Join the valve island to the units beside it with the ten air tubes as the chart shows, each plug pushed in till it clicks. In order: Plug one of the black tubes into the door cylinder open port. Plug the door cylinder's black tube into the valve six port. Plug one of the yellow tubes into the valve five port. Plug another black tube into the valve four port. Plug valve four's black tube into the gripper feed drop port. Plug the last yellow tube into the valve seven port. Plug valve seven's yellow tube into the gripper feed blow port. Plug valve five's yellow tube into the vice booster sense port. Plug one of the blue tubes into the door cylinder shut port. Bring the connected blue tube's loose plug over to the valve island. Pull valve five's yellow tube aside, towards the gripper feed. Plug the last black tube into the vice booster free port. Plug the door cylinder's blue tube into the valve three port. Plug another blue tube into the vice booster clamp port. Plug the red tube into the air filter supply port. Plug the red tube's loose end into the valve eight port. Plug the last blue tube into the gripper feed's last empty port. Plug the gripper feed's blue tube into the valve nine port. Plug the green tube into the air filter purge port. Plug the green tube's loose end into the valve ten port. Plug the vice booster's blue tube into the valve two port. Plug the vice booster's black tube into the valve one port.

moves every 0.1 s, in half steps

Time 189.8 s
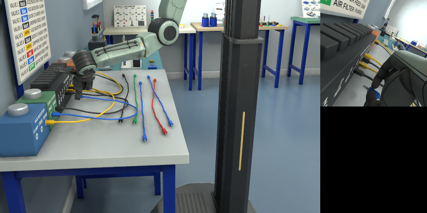C520 R413614591479595524497475597001t525539632i525563628m508554576r486551567e502549591

hold
hold
hold
Rt502526481i501485492
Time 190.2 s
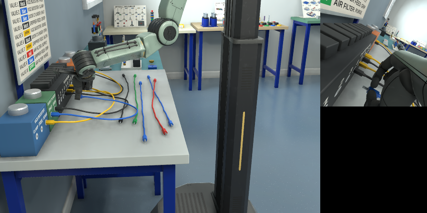C520 R413614591479595524497475597001t524540631i527566632m508554576r486551567e502549591

hold
Rt503524483i502482488
Rt504521486i503479484
Rt502514496i504475481
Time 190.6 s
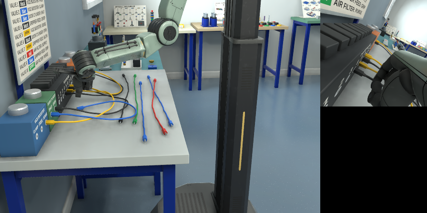C520 R413614591479595524497475597000t524556617i525563631m508554576r486551567e502549591

Rt500506503i504481486
hold
Rt501506502
hold
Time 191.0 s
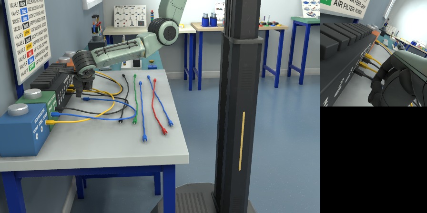C520 R413614591479595524497475597000t524557619i525564633m508554576r486551567e502549591

Rt501506501i504480484
Ri504480485r500501499
Rt500502504i503484488m500501497r500501498
R502498500t500499504i503487490r500501497
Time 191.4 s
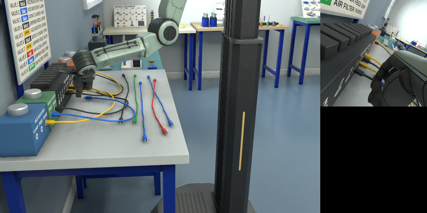C520 R413614591479595524497475597000t524557619i525564633m508555574r486552566e502549591

R516486503t500496505i502491492m500499500r500499500
R534470507498502502500t499488508i500501496m500499507r500497507
R546468514490512504500t499483509i499510498m500499511r500495510
R551478520484520503500t499483508i499511497m500499513r500498511
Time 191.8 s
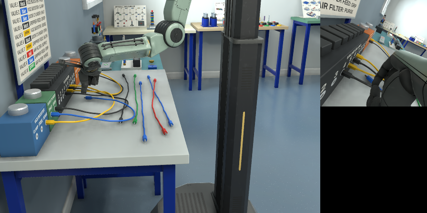C520 R421609593478595520503480598000t523545626i524570631m508554582r486548573e509551595

R551490526480526505500t499488505i499508499r500499507
R549496528480528505500m500499505r500501505
R547500526480526507500
R547502526482526507500m500500501
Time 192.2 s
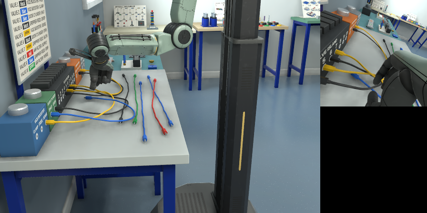C520 R431608598475596509522496597007t522537629i524576630m508552589r486549579e518554601

R547506526484524507500
R541510523486520508500
R533520517492512504500
R522530513
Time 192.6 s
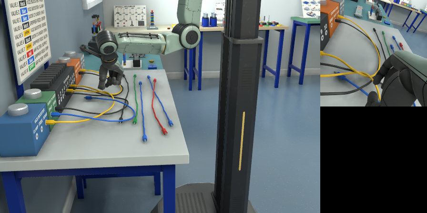C520 R440611602472596504534506594008t522537629i524576630m508553589r486549580e526555606

R510524506500502500500
R504510502
hold
hold
